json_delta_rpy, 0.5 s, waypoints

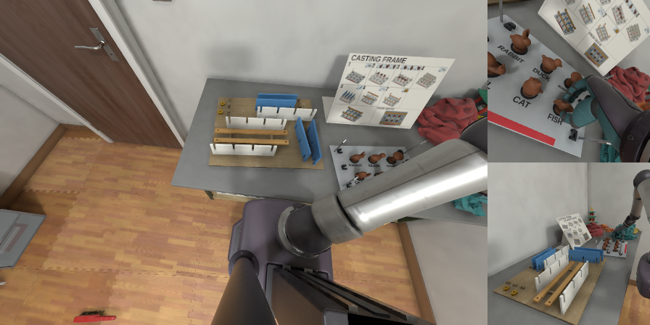R 350 -463 48, -1 -1 -100, 99 10 -1, 26, tips 15 26 124, 24 67 126, 6 67 125, -10 41 65, -21 39 59. Base. Camera 3 160 672, 44 6 -90, 14 -99 0

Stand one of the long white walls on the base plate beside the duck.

{"arm": {"position": {"x": 34.0, "y": 65.4, "z": 84.0}, "rotation": {"roll": 0.2, "pitch": 0.0, "yaw": -0.2}, "grip": 0.25, "thumb": {"thumb_x": 0.4, "thumb_y": 2.6, "thumb_z": -0.5}, "index": {"index_x": 0.0, "index_y": -2.0, "index_z": -0.5}, "middle": {"middle_x": 0.0, "middle_y": -1.6, "middle_z": -0.5}, "ring": {"ring_x": 0.0, "ring_y": -0.4, "ring_z": 0.4}, "little": {"little_x": 0.6, "little_y": 0.2, "little_z": -0.8}}, "base": {"forward": 0.0, "left": -0.1, "turn_left": 0.0}}
